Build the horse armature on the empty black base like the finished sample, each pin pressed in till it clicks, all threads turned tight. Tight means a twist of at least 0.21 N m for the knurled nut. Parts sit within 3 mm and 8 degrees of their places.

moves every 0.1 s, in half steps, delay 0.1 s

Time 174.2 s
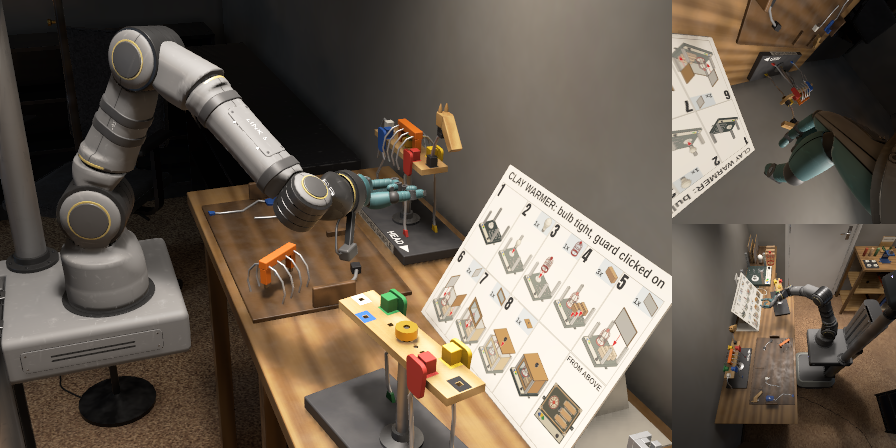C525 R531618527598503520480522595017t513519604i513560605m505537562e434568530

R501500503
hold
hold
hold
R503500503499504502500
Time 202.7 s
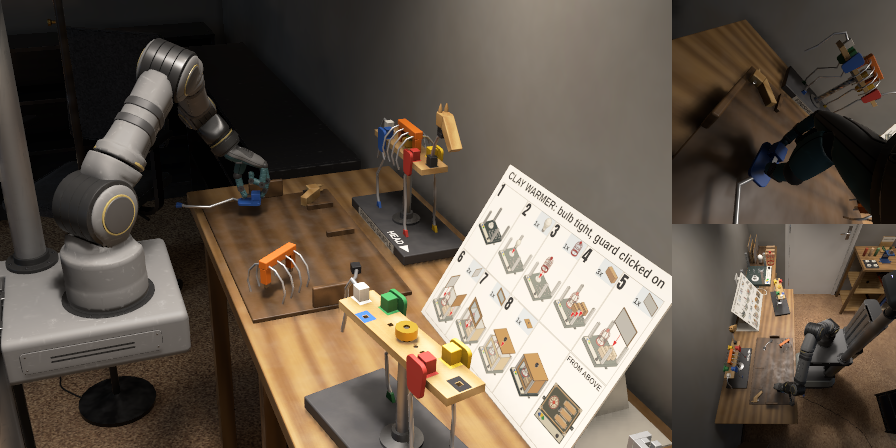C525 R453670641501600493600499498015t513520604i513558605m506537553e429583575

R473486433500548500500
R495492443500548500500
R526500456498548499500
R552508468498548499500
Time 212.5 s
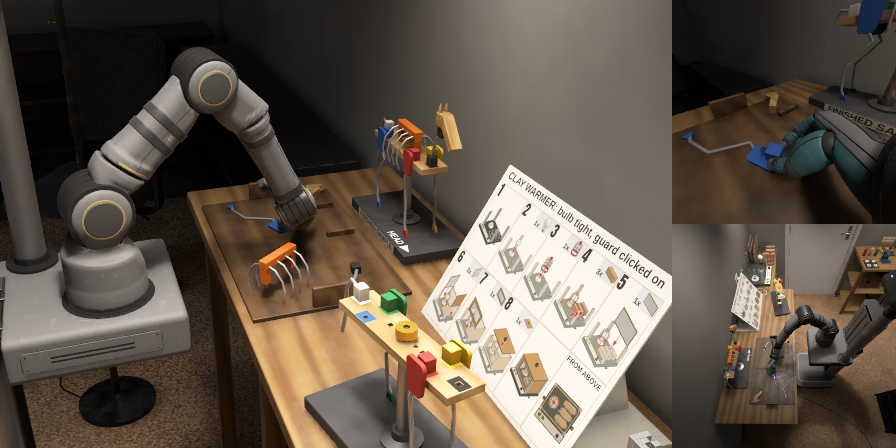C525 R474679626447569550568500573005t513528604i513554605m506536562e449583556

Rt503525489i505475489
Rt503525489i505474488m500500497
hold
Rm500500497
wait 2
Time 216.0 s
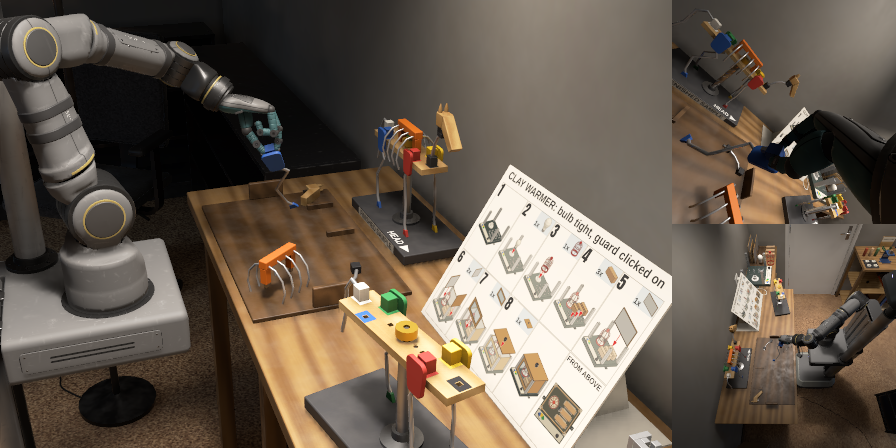C525 R470622584529594480595470498004t513529604i513553605m506537553e390564528

R521452399478540509500
R523452396479540511500
R521456399480538510500
R517468430485526507500
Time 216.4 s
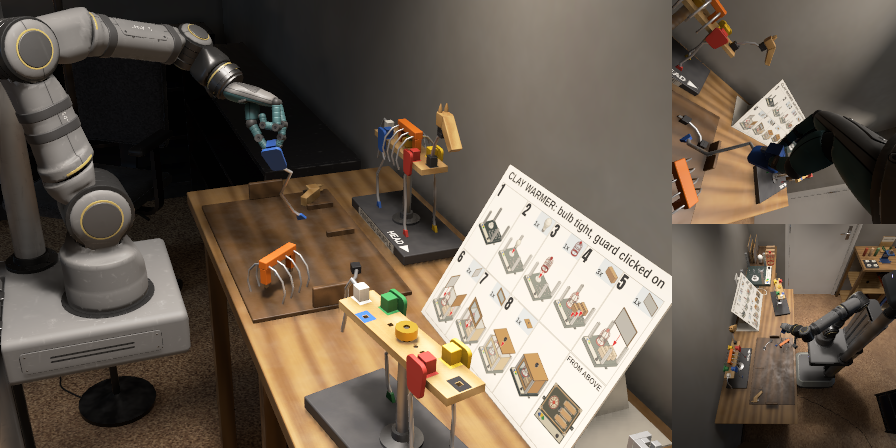C525 R473612564515590460594474477004t513529604i513553605m506537553e389564529

R508484465492514504500
hold
R503500499
hold
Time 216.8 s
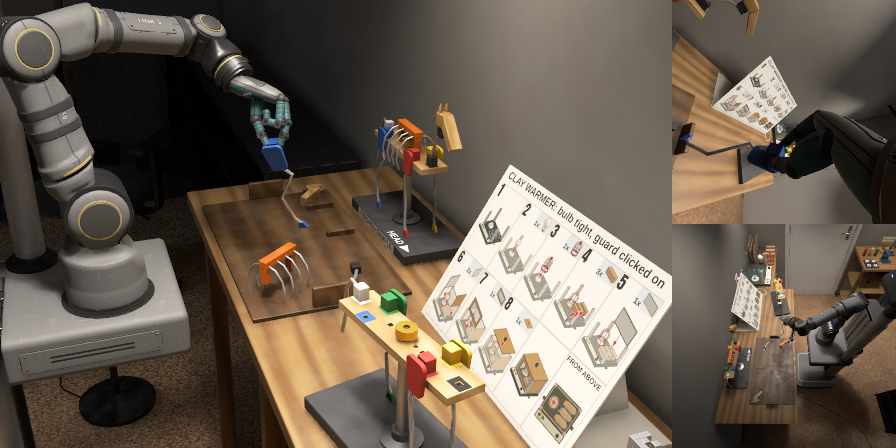C525 R474609558510589455592475470004t513529604i513553605m506537553e390564529

hold
hold
hold
R504500499
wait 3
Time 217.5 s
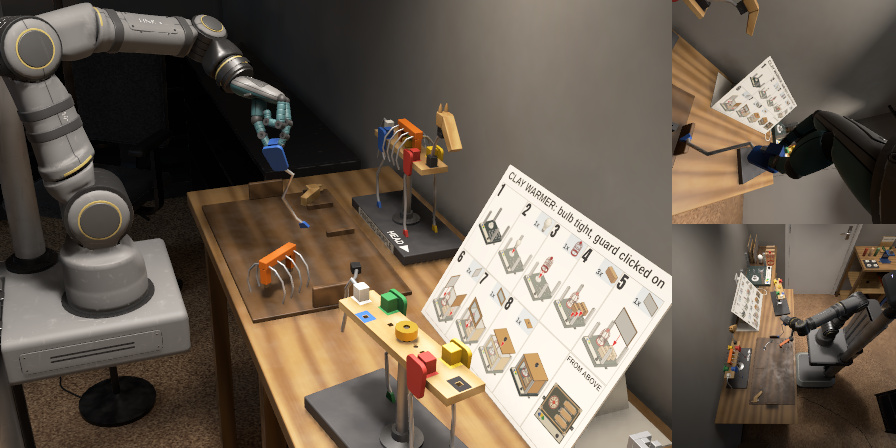C525 R475609558510589455592475470004t513529604i513553605m506537553e390564529

hold
R509484463492514504500
R516468427485528507500
R521456399481538510500
R524454394481540512500
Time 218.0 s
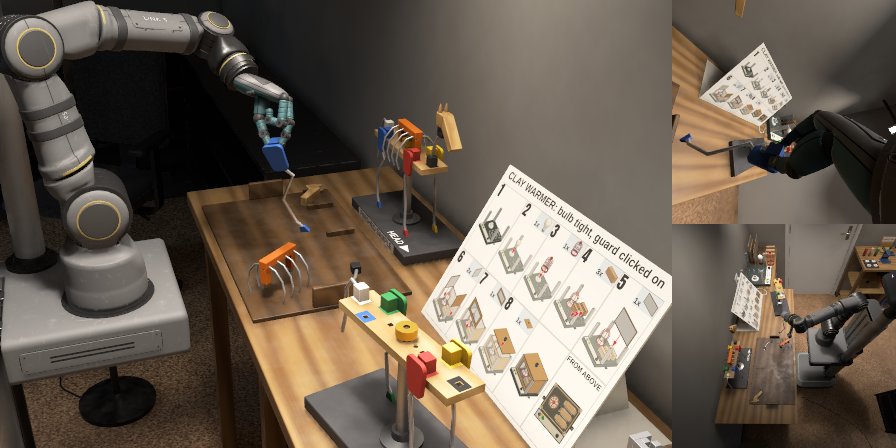C525 R476606550503586449589475462004t513529604i513553605m506537553e391564530

R526454392481540510500
R529456389481538510500
R534462387485536512500
R538466384491534514500
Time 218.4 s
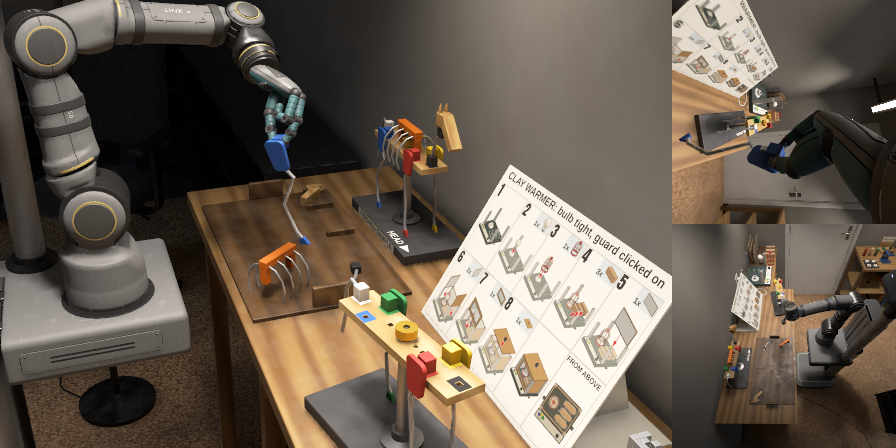C525 R480598531484580442580476445004t513529604i513553605m506537553e396563533

R545472380496530516500
R551476378501526515500
R556482375503524516500
R558482376505522515500
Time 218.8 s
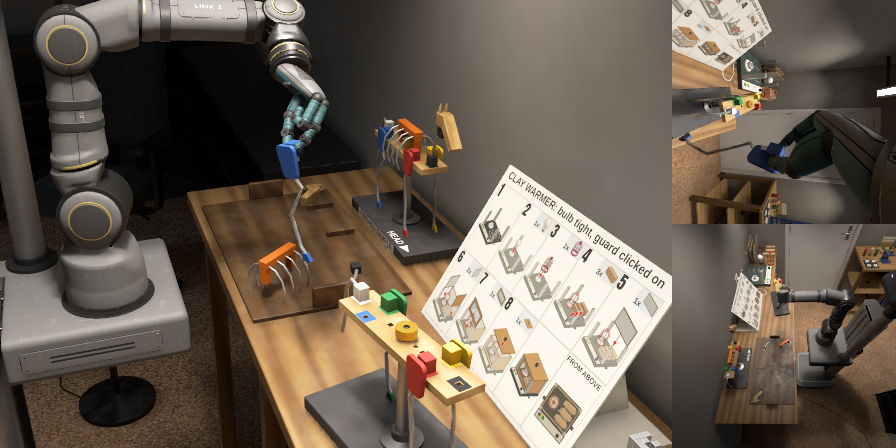C525 R487593510466577446570482431004t513529604i513553605m506537553e405562534

R560484375507522515500
R559484377507522515500
R557488378507522515500
R554496386505520515500
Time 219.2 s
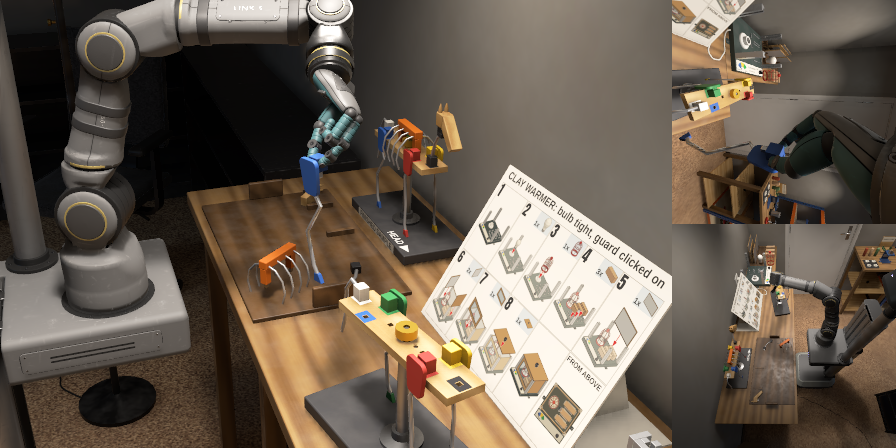C525 R497590489452575455561492421004t513529604i513553605m506537553e422564533

R547514400504518512500
R537538420503514510500
R526568446502510505500
R516592468
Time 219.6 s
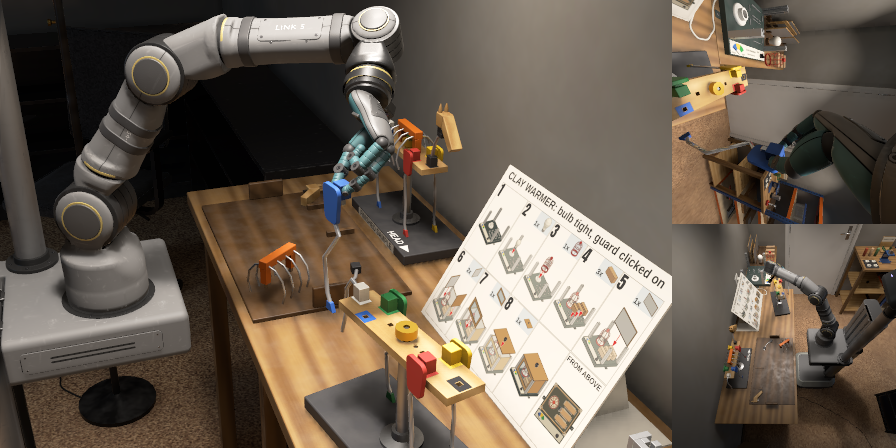C525 R504593472442572463552499415004t513529604i513553605m506537553e440571528

R509612486501502503500
R505620498
R509616503
R514604507
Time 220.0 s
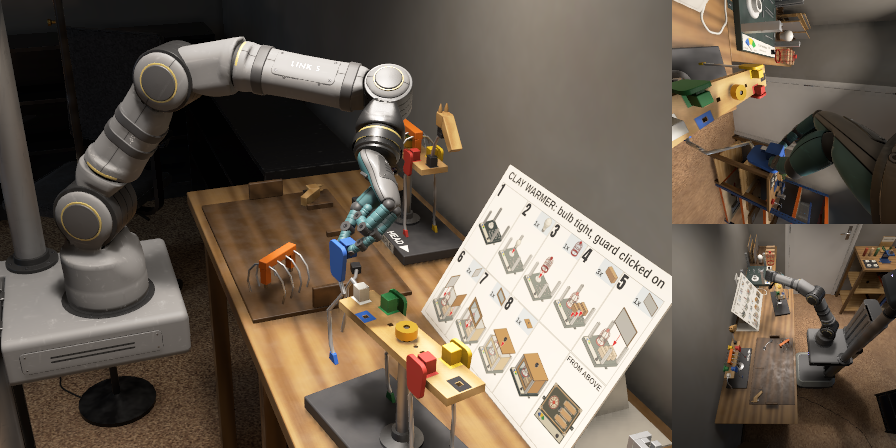C525 R506613470440572465551500414004t513529604i513553605m506537553e443573526

R521584512
R526566516
R526546516
R522530514
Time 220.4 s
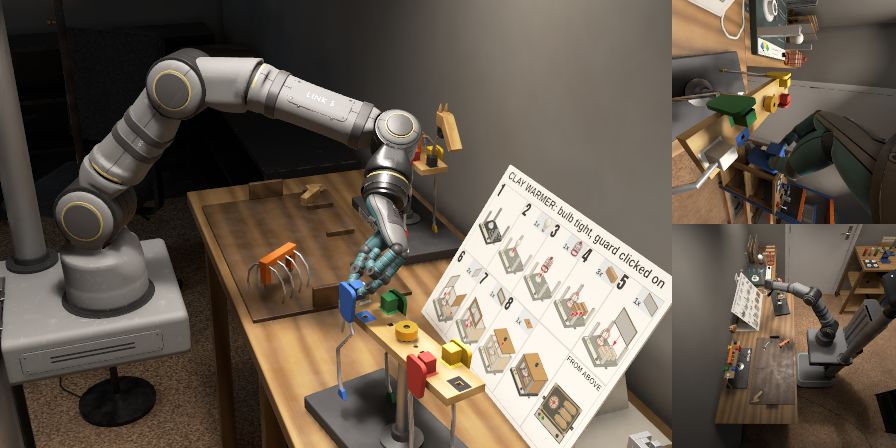C525 R509627472440572465551500414004t513529604i513553605m506537553e447576527

R516518510
R511510506
hold
hold
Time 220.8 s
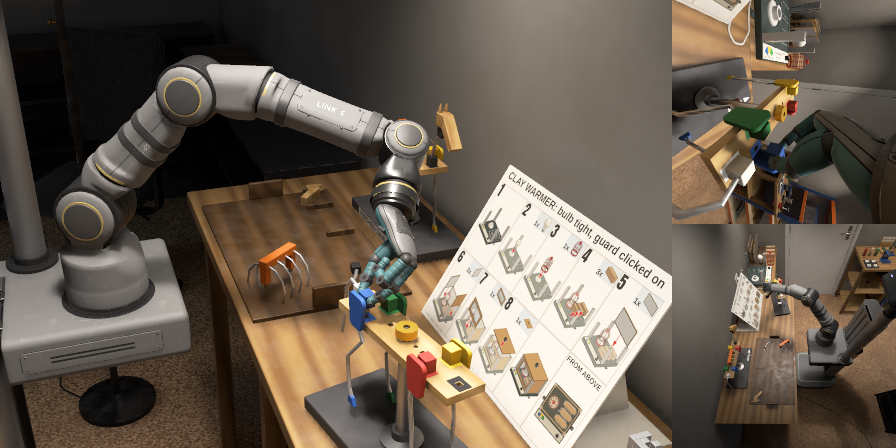C525 R512631473440572465551500414004t513529604i513553605m506537553e450578527

hold
hold
hold
R498498499
hold
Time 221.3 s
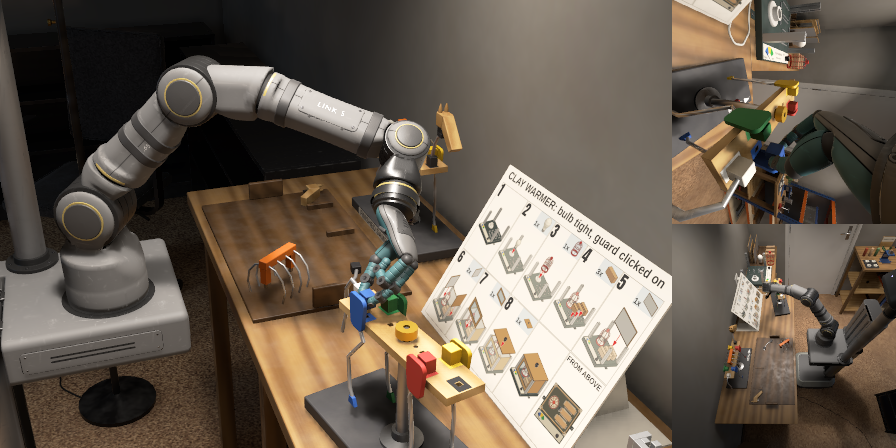C525 R512631473440572465551500414004t513529604i513553605m506537553e450579527

R497498501
Rt504524490
hold
hold
